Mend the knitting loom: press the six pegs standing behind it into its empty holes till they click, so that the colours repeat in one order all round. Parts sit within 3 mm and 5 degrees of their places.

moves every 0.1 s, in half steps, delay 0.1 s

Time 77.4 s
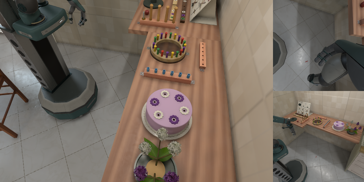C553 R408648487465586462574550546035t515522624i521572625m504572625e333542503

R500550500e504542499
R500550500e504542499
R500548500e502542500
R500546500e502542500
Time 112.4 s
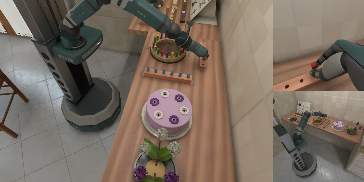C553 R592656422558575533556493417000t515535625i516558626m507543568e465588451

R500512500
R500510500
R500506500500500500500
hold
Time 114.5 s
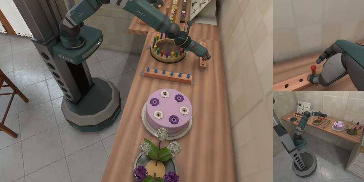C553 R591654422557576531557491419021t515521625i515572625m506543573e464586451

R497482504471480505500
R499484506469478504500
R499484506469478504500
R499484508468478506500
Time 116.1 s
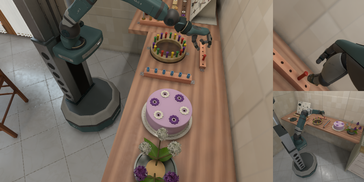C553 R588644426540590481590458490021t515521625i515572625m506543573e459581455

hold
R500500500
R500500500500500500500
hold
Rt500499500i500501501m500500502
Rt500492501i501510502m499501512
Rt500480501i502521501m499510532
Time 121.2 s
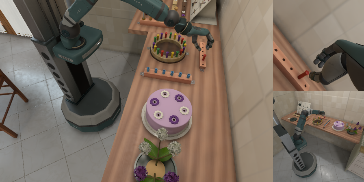C553 R588646426540589478591458495022t515529624i521565625m504566625e460582455

R505512497
R505514497
R507514497
R507514497
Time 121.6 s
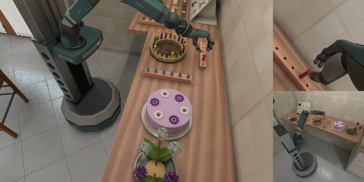C553 R590648426540589477591458495022t515529624i521565625m504566625e461583455

R505514497
R505516497
R505514497
R507514497500500500500
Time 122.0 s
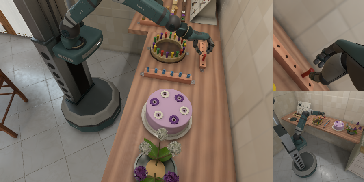C553 R591652425539589477591458495022t515529624i521565625m504566625e463585454

R505512497
R505512497
R505510497
R503508496
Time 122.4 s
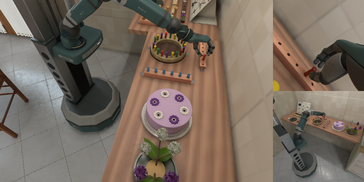C553 R592655424539589477591458495022t515529624i521565625m504566625e465587454

R502506498
hold
R502502500
hold
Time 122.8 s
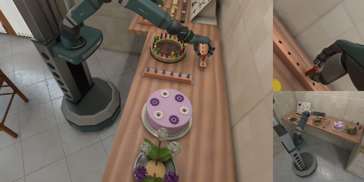C553 R593656424539589477591458495022t515529624i521565625m504566625e466588454

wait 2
Rt500504500i500495500m500495500
hold
Ri500495500m500495500
Rt500503500i500495500m500495500
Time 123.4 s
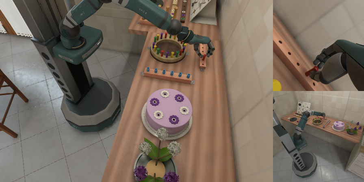C553 R593656424539589477591458495015t515532624i521561625m504561625e466588454

Rt500503500i500495500m500495500
Rt500503500i500495500m500495500
Rt500498500i500496500m500499500
Rt500503499i500498499m500499499
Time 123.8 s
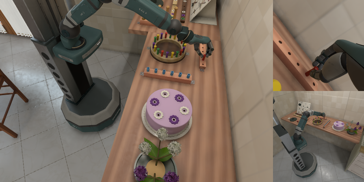C553 R593656424539589477591458495009t515533624i521557626m504557626e466588454

Rt501508498i499496498m500498499
Rt501510498m500498499
R500496500t501507498
R500484500i500496498m500497498
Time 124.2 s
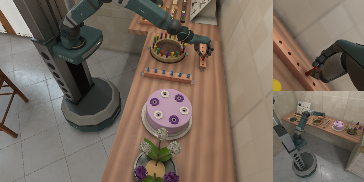C553 R593656424539589477591459495007t515534624i521556625m504557625e466588454

R496464501
R491438502m500497499
R472426511
R440436526
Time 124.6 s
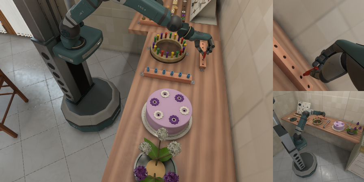C553 R591647425539589477591458495007t515534624i521556625m504557625e461583455

R412454539500498500500
R398472544500496500500t500508498i500496499
R396484546500496502500t500509498i500495499
R394492548502496502500t500510497i499494498m501497498
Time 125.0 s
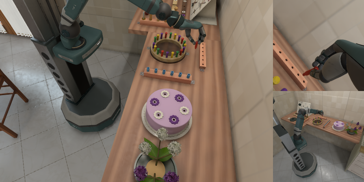C553 R573638432541589478591458497007t515534624i521556625m504557625e443569460

R391496549501496504500i499494498
R392498547501496504500i499494498m500496498
R394500548499494504500
R394502548
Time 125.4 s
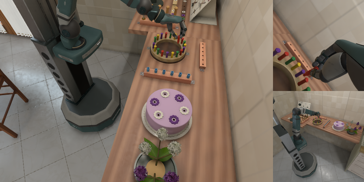C553 R554637441540589479591459499007t515535624i521556625m504557625e428563464

R394504548502494502500
R398508546502494502500
R418522538
R451544524499496504500
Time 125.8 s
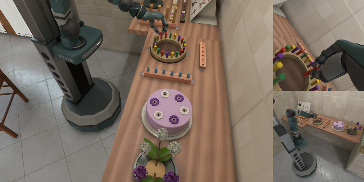C553 R532638450540589481591459502006t515535624i521555625m504557625e408559468

R482554509t500508498i500495498m501496499
R495544503t500507498i500496499m501497499
R498524502502500500500
hold
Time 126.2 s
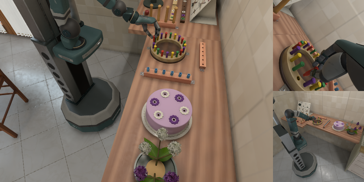C553 R525647453539590481592461504007t515534624i521556625m504557625e407559468

hold
hold
hold
R502502500499498504500
R504506501499498508500
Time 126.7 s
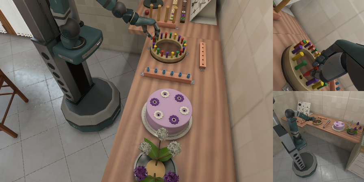C553 R525648453539590482592461504007t515534624i521555625m504557625e407559468

R504508501499498508500
R502508500
R500510502500498502500
R500510500
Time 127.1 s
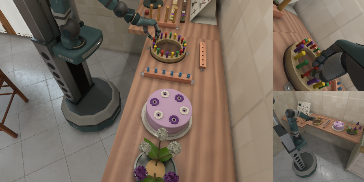C553 R525649454536592481593465505007t515534624i521555625m504557625e409559468

R500506500
R500502500500500500500
hold
hold
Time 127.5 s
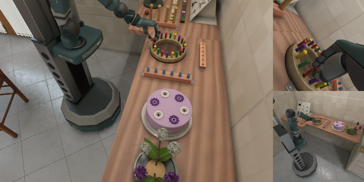C553 R525651454535592481594465506007t515534624i521556625m504557625e410559468

R500504500t501511497i499494498m500496499
R500508500t502513496i499492497m500495498
R500512500t502514496m500494498
R500512500t502515495i499490496m500493497
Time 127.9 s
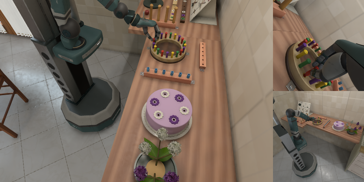C553 R525651454535592481593465506006t515536624i521555625m504557626e410559468

R500510500t502516495i499489496m500492497
Rt502517493i499488495m501491496
R500506500
Rt502517494
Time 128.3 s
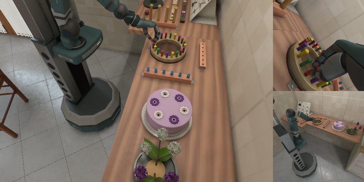C553 R525652454535592481594465506004t515537623i521554625m504557626e411559468

Rt501512496i499492497m500493497
R502502500t500504499i500497499m500498499
R502498500t500499500i500501500m500501500
R500494500502502502500t500497500i500504500m500503500
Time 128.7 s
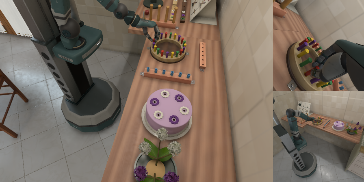C553 R525652454535592481594465506005t514536624i522555625m504558626e411559468

R500488500507504507500t500496500i500505500m500505500
R500480500511506516500t501494500i500508500m500506499
R502476500516510523500
R504480499517512528500t500498501m500501500
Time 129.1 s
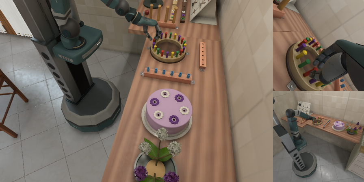C553 R525649454525596487597475499019t515530624i522563625m504564625e409559468

R505486497518514526500
R505492497511510516500
Rt500501500
hold
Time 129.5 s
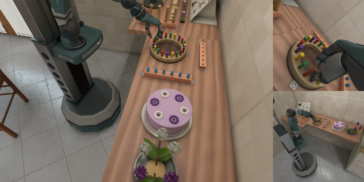C553 R525647454512599494599488491020t515529625i522564625m504564626e412559468

hold
R500500500502500502500t500505500i499495500m500494500
R500500498503502505500
R501502496504504509500t500505500i500495500m501494500
R501502496506506511500t500505500i500495500m501494500
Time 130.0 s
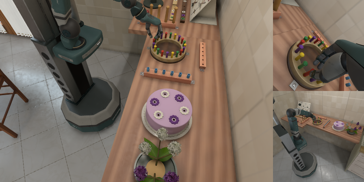C553 R525647454509599495599490490011t515534625i521560625m504559626e413559468

R503500496506506511500t500505500i500495500m500494500
R503500496506506509500t500505500i500495500m500494500
R503500496505506507500t500505500i500494500m500496499
R500502498503504505500t500502499i500498499m500498499
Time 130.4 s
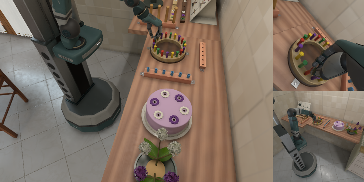C553 R525647453502600498599497486000t515539625i521555626m504553626e415560467

R500508500t501507498i500495498m500497499
R498516502t501512496i499492497m500496498
R500522502
R502528502t501507497i499495498m500500501
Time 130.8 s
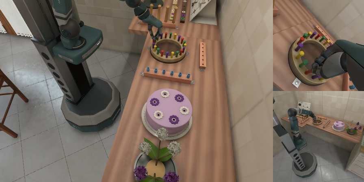C553 R525648453501600500599499484000t515542624i521552625m504548624e416560467

R502530502t501506498i500496498m500500501
R502528500
R500526500
R502522502
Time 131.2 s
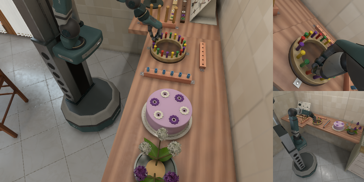C553 R526650453501600500599499484000t515542624i521551625m504547623e418560467

R502508502
R500494502
R500492502
R500494502500500500500
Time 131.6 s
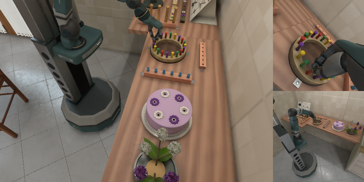C553 R526649453500600500599500484000t515542624i521552625m504548625e417560467

Rt501508497i499495498
Rt501509497i499494498m500499499
R500498500
R500486500t501502499i500500499m500505500
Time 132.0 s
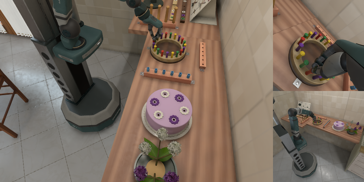C553 R526649453500600500599500484000t515543624i521552625m504549624e417560467

R500468500498500498500t500489501i500511501m500514502
R496438499498500487500t500480501i500518501m500517501
R494414501496500475500t500481500i500517500m500518500
R494408501496500469500t500488500
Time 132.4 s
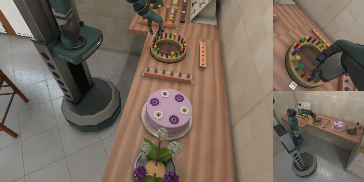C553 R526637453509600499598491484025t515527625i521568626m504566625e409559468

R496418501495500471500m500506500
R498440500496500479500
R498464500498500487500t500499500
R500484500
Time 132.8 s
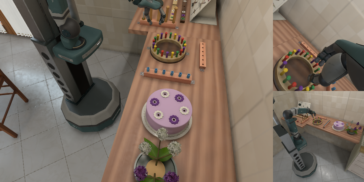C553 R525624453525597496596475485035t515522624i521572625m504572625e400559470

hold
R500500500
hold
hold
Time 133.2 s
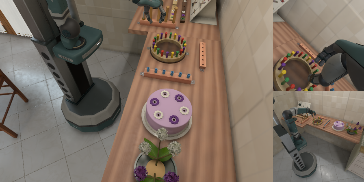C553 R526623453525597496595474485035t515522624i521572625m504572625e399559470

hold
hold
hold
hold
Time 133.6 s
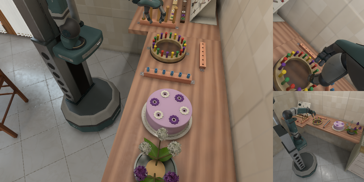C553 R526623453525597496595474485035t515522624i521572625m504572625e399559470

hold
hold
hold
hold
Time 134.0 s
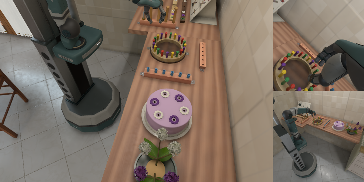C553 R526623453525597496595474485035t515522624i521572625m504572625e399559470

done
